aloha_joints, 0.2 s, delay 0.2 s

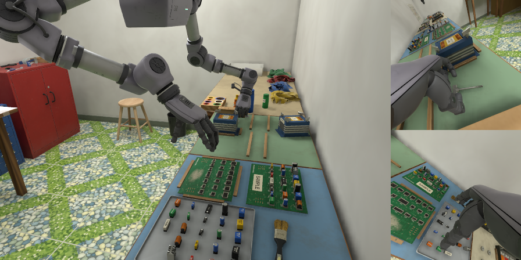R joints -66 53 136 -17 -39 66, 219 -351 1000, 0 -1 -100, 100 0 0, 96, tips 15 -12 123, 26 105 124, 5 106 125, -16 106 122, -40 102 103. L joints -7 29 79 66 -89 -94, 256 373 804, -22 0 -98, -4 100 1, 26, tips 15 -18 109, 23 -74 110, 5 -43 74, -11 -40 66, -27 -38 59. Torso joints 618. Base. Camera 400 -974 1316, -25 88 -40, 96 26 -2
[-0.114, 0.498, 1.385, 1.144, -1.553, -1.647, 0.27, 0.015, -0.018, 0.109, 0.023, -0.074, 0.110, 0.005, -0.043, 0.074, -0.011, -0.040, 0.066, -0.027, -0.038, 0.059, -1.155, 0.928, 2.368, -0.298, -0.686, 1.150, 1.00, 0.015, -0.012, 0.123, 0.026, 0.105, 0.124, 0.005, 0.106, 0.125, -0.016, 0.106, 0.122, -0.040, 0.102, 0.103, 0.618, 0.000, 0.000, 0.000]

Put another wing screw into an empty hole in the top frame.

[0.119, 0.367, 1.124, 0.877, -1.802, -1.657, 0.27, 0.015, -0.018, 0.109, 0.024, -0.074, 0.109, 0.005, -0.044, 0.073, -0.011, -0.040, 0.066, -0.027, -0.038, 0.059, -1.152, 0.922, 2.369, -0.291, -0.686, 1.139, 1.00, 0.015, -0.012, 0.123, 0.026, 0.105, 0.124, 0.005, 0.106, 0.125, -0.016, 0.106, 0.122, -0.040, 0.102, 0.103, 0.618, 0.000, 0.000, 0.000]
